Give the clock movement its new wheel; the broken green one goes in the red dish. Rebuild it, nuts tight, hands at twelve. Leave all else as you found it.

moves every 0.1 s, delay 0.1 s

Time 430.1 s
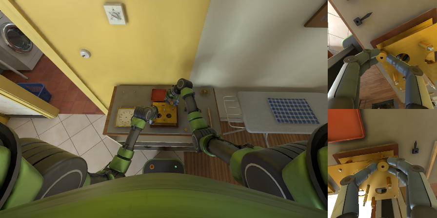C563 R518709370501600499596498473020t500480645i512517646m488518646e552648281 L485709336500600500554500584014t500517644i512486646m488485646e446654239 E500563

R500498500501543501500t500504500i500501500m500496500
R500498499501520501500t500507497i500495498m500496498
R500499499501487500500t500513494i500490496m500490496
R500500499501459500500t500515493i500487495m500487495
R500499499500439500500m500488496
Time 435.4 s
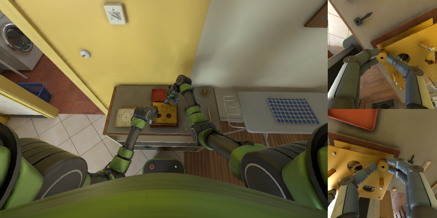C563 R518709370502600500599498513022t500479644i512518646m488518646e551645287 L485709336500600499554500584014t500518644i512486646m488486646e446654239 E500563

R500499499501570501500t500502501i500496500m500496500
R500498499501563501500t500503501m500496500
R499498499501543501500t500504500i500501500
R499499499501520501500t500503499i500498499m500497499
R500499499501487500500t500512495i500490496m500490496
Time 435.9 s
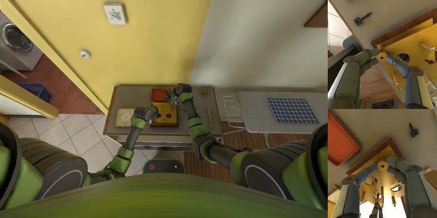C563 R518708370500600499581499442019t500481646i512518647m488516647e552650276 L485709336500600499554500584014t500518644i512486646m488486646e446654240 E500563

R501499499501459500500t500515493i500486495m500487495
R501499499500439500500
R500499499500429501500t500516493i500485494m500488495
R500498500500425501500t500518492i500484494m500487495
R500498500500425502500t500520491i500482493m500485494
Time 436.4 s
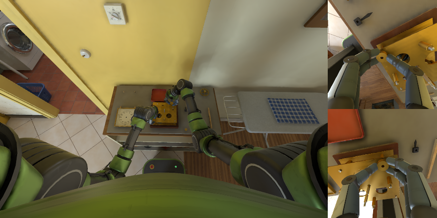C563 R518709370502600500599498510015t500483644i512516646m488514646e551645287 L485709336500600499554500584014t500517644i512486646m488486646e446654240 E500563

R500498500499429502500
R500498499499436501500t500516493i500485494m500488495
R499498499499456501500t500506498i500494499m500495499
R499498499499479501500t500499500i500501500m500501500
R499498500499512501500t500498500i500502500m500502500 L501499500501500500500
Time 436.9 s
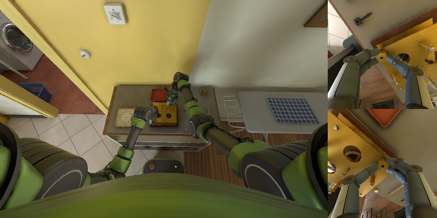C563 R518709369501600501566499575017t500482645i512517647m488515646e548638299 L484709336500600499554501584014t500517644i512486646m488485646e446654239 E500563

R499499500500540500500t500497500i500503500m500503500
R499499499500560500500
R500499499500570500500i500502500
R500499498500573501500t500501500m500500499
R500499499500574501500t500501501i500497500m500497500 Lt500482492i500518492m500517493
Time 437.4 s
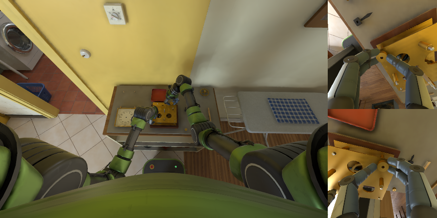C563 R518709370502600500599498512023t500479645i512520646m488518646e551645288 L485709336500600500554500584014t500517644i512486646m488485646e446654239 E500563

R500499499501570501500t500503501i500496500m500496500
R499498499501563501500i500496500
R499498500501543502500t500505500i500496500m500501500
R499498500501520501500t500504498i500498499m500498499
R500499499501487501500t500512495i500491497m500490497
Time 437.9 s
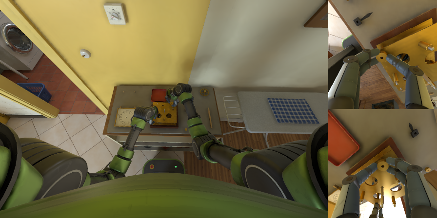C563 R518708370500600499581499442018t500482646i512517647m488517647e552650276 L485709336500600500554500584014t500517644i512486646m488485646e446654240 E500563

R500499498501459500500t500519491i500484493m500483493
R500499498500439500500t500515493i500486494m500486494
R500499498500429500500i500488495m500489495
R500498499500426501500t500517493i500486495m500487495
R500498499499426502500t500513495i500489496m500490496
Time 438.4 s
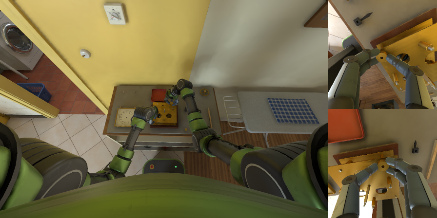C563 R518709370502600500599498511014t500483644i512515646m488514646e551645287 L485709336500600500554500584014t500517644i512486646m488485646e446654239 E500563

R500498499499430502500t500515494i500487495m500488496
R500498499499437501500t500513495i500489496m500490496
R500498499499456501500t500505499i500496499m500496499
R500498499499480500500t500499500i500501500m500501500
R500498499500513500500t500498500i500502500m500502500
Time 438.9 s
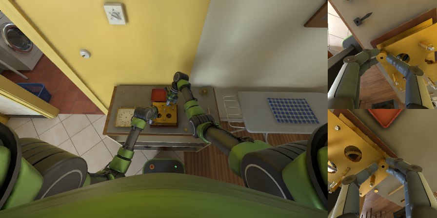C563 R518708369500600500565500576016t500482645i512516646m488515646e548637299 L485709336500600500554500584014t500517644i512486646m488485646e446654239 E500563

R499499499500541500500t500497500i500503500m500503500
R500499499500561500500
R500499499500570500500
R500499499500574500500m500500499
R500499499501574501500t500502501i500497500m500497500
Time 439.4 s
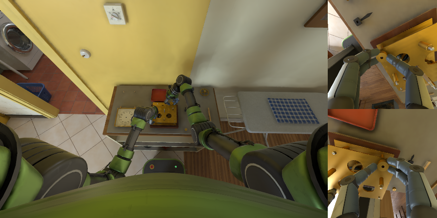C563 R518708370502600500597499523022t500479645i512519646m488518646e550643291 L485709336500600500554500584014t500517644i512486646m488485646e446654239 E500563

R500499499501570501500t500503501i500496501m500496501
R500499500501563501500t500504501m500497501
R500499500501543501500t500503498i500498499m500499499
R499499500501520501500t500512494i500493496m500492496
R500499499501487501500t500519490i500486493m500485493
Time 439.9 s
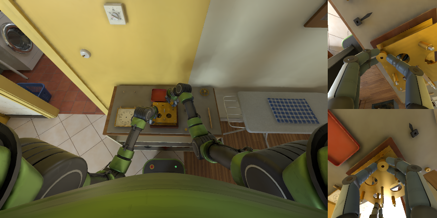C563 R518709370500600499581499442016t500482645i512516646m488516646e552650276 L485709336500600500554500584014t500517644i512486646m488485646e446654240 E500563

R500499499501459500500t500515493i500488495m500488495
R500498498500439500500t500513495i500490496m500490496
R500498498500429501500t500515494i500488496m500489496
R500498498500425501500t500517493i500486495m500487495
R500498499499425502500t500515494i500488496m500489496
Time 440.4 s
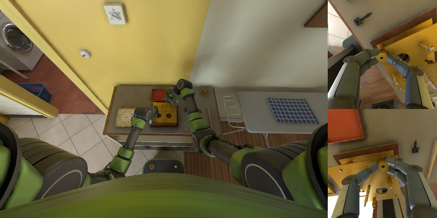C563 R518709370502600500600498500014t500483644i512515646m488514645e552647283 L485709336500600500554500584014t500517644i512486646m488485646e446654239 E500563

R500498499499429501500t500516493i500488495m500488495
R500497499499436501500t500518492i500486494m500487494
R500497499499454501500t500519492i500485494m500486495
Rm500486494
hold
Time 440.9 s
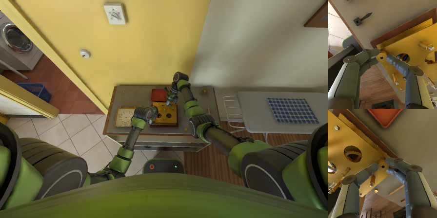C563 R518709369501600500564499576014t500484644i512515646m488514645e548638299 L485709336500600500554500584014t500517644i512486646m488485646e446654239 E500563

hold
hold
hold
L500499499500500500500t500483493
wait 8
R500498499500501500500t500510496i500492497m500492497 L501499499500502500500t500491497i500509497m500509497
R500498499500506500500t500499500i500499500m500499500 L501499499500507500500t500499500i500501500m500501500
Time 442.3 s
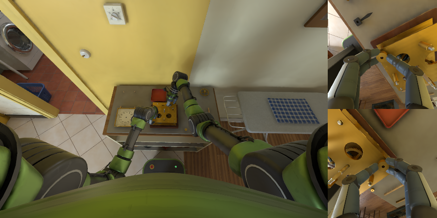C563 R518709369501600500562500578014t500484644i512515646m488515645e547637300 L484709336500600500554500584014t500517644i512486646m488485646e446654239 E500563

R500498500500524500500t500499500i500501500m500501500 L501499499500525500500t500501500i500499500m500499500
R499498500500545500500t500498500i500503500m500502500 L501499499500544500500t500503500i500498500m500497500
R500499499500561500500t500498500m500502500 L501499499500561500500i500498500
R500499499500570501500 L501499499500570499500m500498500
R500500498500573501500 L501499499501574498500
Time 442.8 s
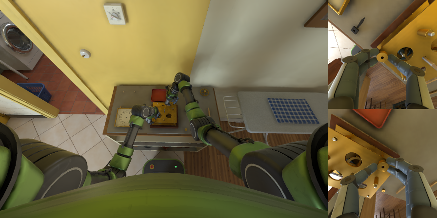C563 R518708370502600500591499542021t500480644i512518646m488518646e550643291 L484709335498600499587502550021t500521644i512483646m488482646e448655244 E500563

R500499498501574501500t500501501i500498501m500498501 L501499499501574498500t500502501i500503500m500502501
R499499498501570501500t500502501i500496501m500496501 L501498500500570498500t500498500i500503499m500502500
R499498499501563501500t500503501 L501498499500563499500t500489496i500510496m500509497
R499498500501543501500t500503499i500498499m500498499 L501498499499544499500t500480492i500516494m500515494
R499499500501520501500t500511495i500492496m500491496 L501499499499521500500t500480491i500517493m500516493
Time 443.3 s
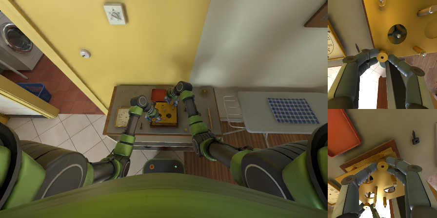C563 R518708370501600499587499450019t500480646i512516647m488517647e552649276 L485709335500600501591501459017t500519644i512485646m488484646e451654258 E500563

R500499499501487501500t500519491i500486494m500484493 L501498500500487500500i500517493
R500499498500459500500t500519491i500484493m500482492 L501498500500459500500m500516493
R500498498500439500500t500519491i500483493m500482492 L500498499500439500500
R500498498500429500500m500483493 L500498499500430500500t500482493i500515494m500517493
R500498498500426501500 L500498499501426500500
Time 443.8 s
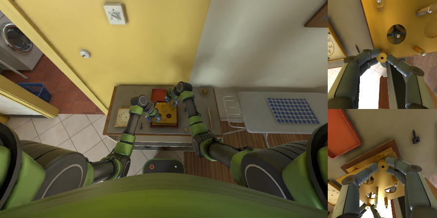C563 R518709370502600499598498480014t500483644i512515646m488514646e552647283 L485709335499600500599501489014t500518643i512487645m488485646e450654251 E500563

R500498498500425501500 L500498499501425499500
R500498498499429502500 L500498500502429499500
R500498498499436501500t500516494i500487495m500487495 L501498500502437499500
R500497498498456501500t500506498i500495498m500495498 L501498500502455499500
R500498499499480500500t500499500i500501500m500501500
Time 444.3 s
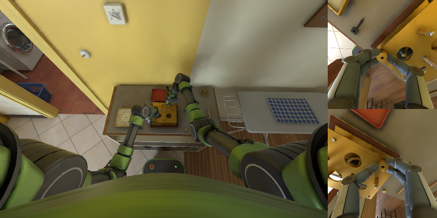C563 R518709369501600501578499563014t500483644i512514646m488514646e549640296 L484709335499600499572502570014t500518643i512487646m488485646e447654241 E500563

R500498499499513500500t500498500i500502500m500502500
R500499499500541500500t500497500i500503500m500502500
R500499499500561500500
R500499499500570500500
R500499499500573501500
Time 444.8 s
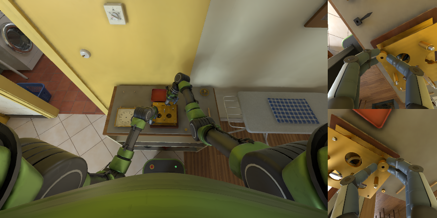C563 R518708370502600500591499541021t500480644i512518646m488518646e550643291 L485709335500600500554500584014t500517643i512487646m488485646e446654239 E500563

R500499499500574501500t500501501i500498500m500497500
R500499499501570501500t500502501i500496500m500501500
R499498499501563501500m500501500
R499498499502543501500t500499500i500501500m500500501
R499498499501520501500t500507497i500495498m500493498
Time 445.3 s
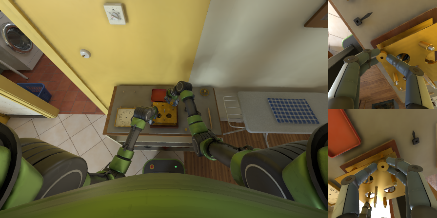C563 R518708370501600499587498450020t500480645i512517646m488518646e552649277 L485709336500600500554500584014t500517644i512487646m488485646e446654239 E500563

R500499499501487501500t500515494i500488496m500486496
R501500499500459500500t500516493i500487495m500486494
R501499499500439500500t500513495m500489496
R500499498500429501500t500515495i500488496m500489496
R500499499500425501500t500517493i500486495m500487495
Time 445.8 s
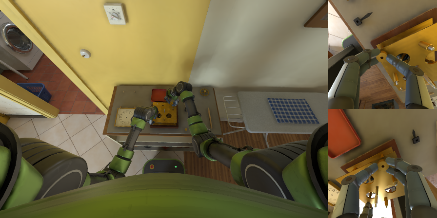C563 R518708370502600499598498480015t500483644i512515646m488515646e552647284 L485709336500600500554500584014t500517644i512487646m488485646e446654239 E500563

R500498499500425502500t500519492i500484494m500486494 Li500516493
R500498499499429501500t500520491i500483493m500485494
R500498499499436501500t500516493i500487495m500488495
R500498499499456501500t500506498i500495499m500495499
R500498499499479501500t500499500i500501500m500501500
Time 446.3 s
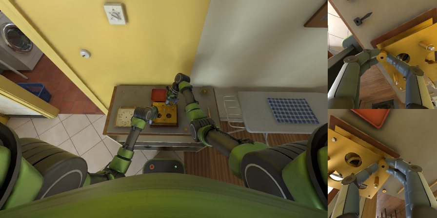C563 R518708370501600501573499568015t500483644i512515646m488515646e548638298 L485709336500600500554500584014t500517644i512487646m488485646e446654239 E500563

R500499499499512501500t500498500i500502500m500502500
R499499500500540500500t500497500i500503500m500503500
R500499499500561500500
R500499499500570500500
R500499498500574501500t500501500
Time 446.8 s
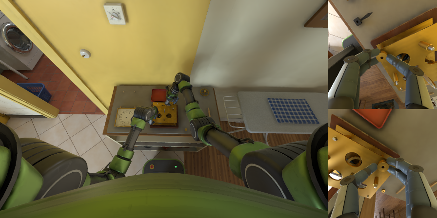C563 R518708370501600500586499550022t500480644i512518646m488518646e550641294 L485709335500600500554500584014t500517644i512487646m488485646e446654239 E500563

R500499499500574501500t500500501i500497500m500497500
R500499499501570501500t500502501i500496500m500496500
R500498499501562501500t500502501i500496500m500496500
R499498499501543501500t500504501i500501500
R499499499501520501500t500503499i500497499m500497499
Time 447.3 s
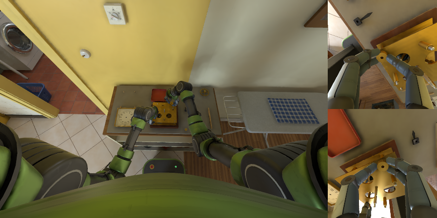C563 R518708370501600499590498457019t500480645i512517647m488516647e552649278 L485709336500600500554500584014t500517644i512487646m488485646e446654239 E500563

R500499499501487501500t500512495i500490496m500490496
R501500499500459500500t500519491i500483493m500484493
R501499499500439500500t500521490i500481493m500483493
R500499499500429501500i500482493m500484494
R500498499500426501500
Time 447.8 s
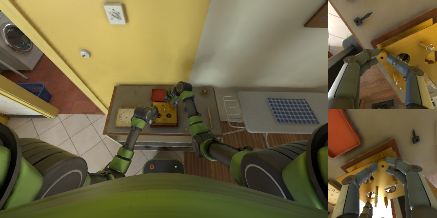C563 R518708370502600499598498480015t500483644i512515646m488514646e552647283 L485709336500600500554500584014t500517644i512487646m488485646e446654239 E500563

R500498499500425502500
R500498499499429501500
R500498499499436501500t500516493i500486495m500487495
R500498499499455501500t500506497i500495498m500495498
R500498499499479501500t500499500i500501500m500501500
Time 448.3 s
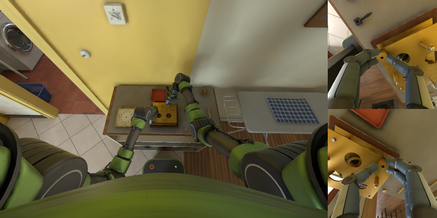C563 R518708370501600501574498568015t500483644i512515646m488514646e548638298 L485709336500600500554500584014t500517644i512487646m488485646e446654239 E500563

R499498499499512501500t500498500i500502500m500502500
R499499499500540500500t500498500i500503500m500503500
R499499499500560500500t500498500i500503500
R500499499500570501500 Lt500483493i500517492
R500499499500574501500t500501500m500501500
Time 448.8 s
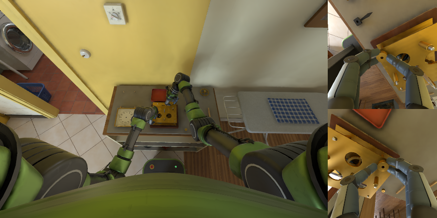C563 R518708370502600500586498550021t500480644i512518646m488518646e550641294 L485709335500600500554500584014t500517644i512487646m488485646e446654239 E500563

R500499499500574501500t500501501i500497500m500498500
R500498499501570501500t500503501i500496500m500496500
R500498499501563501500t500503501
R500498499501543502500t500504500i500501500m500497500
R499499499501520501500t500507497i500495498m500496498
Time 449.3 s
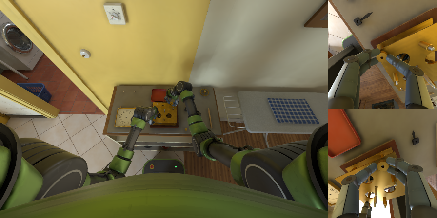C563 R518708370501600499587498450019t500481646i512517647m488516647e552649277 L485709336500600500554500584014t500517644i512487646m488485646e446654239 E500563

R500499499501487501500t500514494i500489496m500490496
R501500499501459500500t500515493i500486495m500488495
R501499499500439500500i500486495m500488496
R500498499500429500500t500517493i500485495m500488496
R500498499500425501500t500519492i500483494m500486495
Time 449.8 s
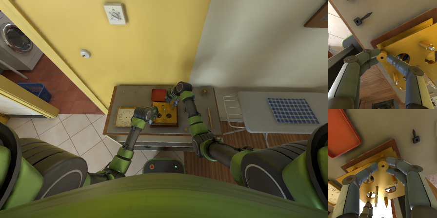C563 R518708370502600499598498480016t500483644i512517646m488514646e552647283 L485709336500600500554500584014t500517644i512487646m488485646e446654239 E500563

R500498499500425502500t500521491i500481493m500485494
R500498499499429502500
R500498499499436501500
R499498499499454501500
R499498499499473501500
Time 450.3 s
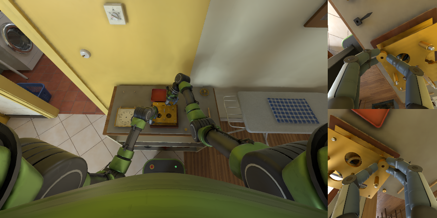C563 R518708369501600501578499562015t500483644i512517646m488514646e549640296 L485709336500600500554500584014t500517644i512487646m488485646e446654239 E500563

hold
hold
hold
hold
R500499499500500500500 L500499499500500500500
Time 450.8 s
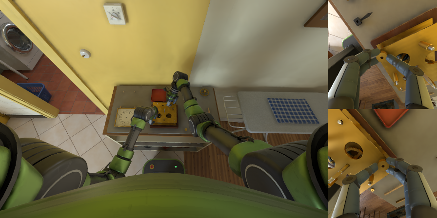C563 R518708369501600500562499579015t500483644i512517646m488514646e547637300 L484709335500600500554500584014t500517644i512487646m488485646e446654239 E500563

hold
hold
R500499499
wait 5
R499499499500501500500t500510496i500490496m500492497 L501499499500502500500t500491497i500509496m500508497
R499498500500506500500t500499500i500499500m500499500 L501499500500507500500t500499500i500501500m500501500
R498498500500524500500t500499500i500501500m500501500 L501499500500525500500t500501500i500499500m500499500
R498499500500545500500t500498500i500503500m500502500 L501499499500544500500t500503500i500498500m500498500
